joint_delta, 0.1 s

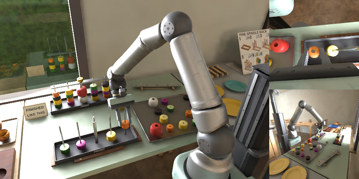R joints 79 31 17 110 5 67 24, 240 -327 84, 0 50 -86, 100 0 0, 33. Torso joints 470. Base. Camera 467 358 718, -31 -79 -53, -93 36 1

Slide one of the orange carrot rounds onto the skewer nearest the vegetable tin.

R495535493506494457497497
